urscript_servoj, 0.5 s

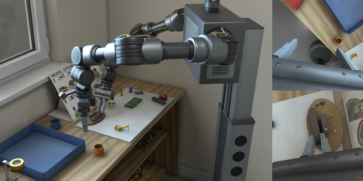R joints 57 46 -95 75 -32 1 55, 554 -312 47, 25 40 -88, 85 -53 0, 17. L joints 98 20 -114 74 -71 12 145, 611 215 276, 0 0 -100, 0 -100 0, 110. Torso joints 834. Base. Camera 529 1555 1034, -9 -90 -42, -100 9 0
servoj([1.0016, 0.8016, -1.6620, 1.3160, -0.5612, 0.0197, 0.9681]) # right
rq_move(215) # right
servoj([1.7037, 0.3418, -1.9842, 1.2995, -1.2466, 0.2177, 2.5380]) # left
rq_move(0) # left
set_torso([0.834])
set_base([0.000, 0.000, 0.0000])

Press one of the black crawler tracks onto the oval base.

servoj([1.0220, 0.7927, -1.6718, 1.3194, -0.6039, -0.0067, 0.9840]) # right
rq_move(180) # right
set_base([0.000, 0.000, 0.0003])
